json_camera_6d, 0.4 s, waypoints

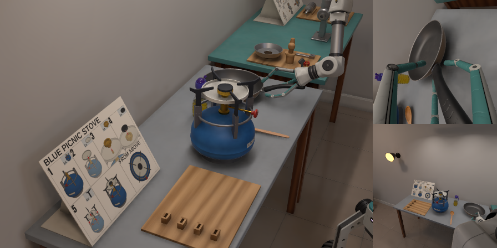R 359 -161 2199, -82 26 50, 46 82 33, 57, tips 0 -34 200, 30 17 199, -30 17 200. Base. Camera 1089, 1 -85 -53
{"arm": {"position": [0.359, -0.161, 2.199], "rotation": [0.325, -0.505, 0.800, 0.465, 0.821, 0.330], "gripper": 0.057, "thumb": [0.000, -0.034, 0.200], "index": [0.030, 0.017, 0.199], "middle": [-0.030, 0.017, 0.200]}, "base": [0.000, 0.000, 0.000]}

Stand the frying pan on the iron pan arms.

{"arm": {"position": [0.359, -0.162, 2.199], "rotation": [0.324, -0.506, 0.799, 0.465, 0.821, 0.331], "gripper": 0.034, "thumb": [0.000, -0.022, 0.200], "index": [0.020, 0.012, 0.199], "middle": [-0.019, 0.011, 0.200]}, "base": [0.000, 0.000, 0.000]}
